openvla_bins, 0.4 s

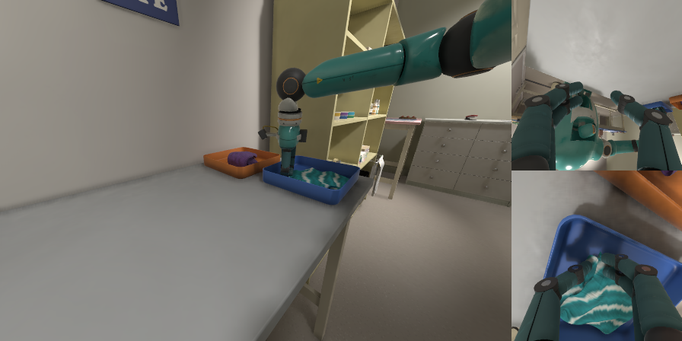R 91 10 506, 3 89 46, 25 -46 85, 13, tips 0 -15 145, 12 15 146, -12 16 146. L -499 -10 43, 59 78 19, 12 -32 94, 40, tips 0 29 145, 12 -28 147, -12 -29 147. Base. Head -46 20. Camera 204, 0 -94 -34

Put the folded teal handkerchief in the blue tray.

128 128 129 141 129 125 0 128 134 126 128 123 127 128 123 126 128 128 128 128 128 128 81 128 128 128 128 128 128 128 128 128 128 128 128 128 128
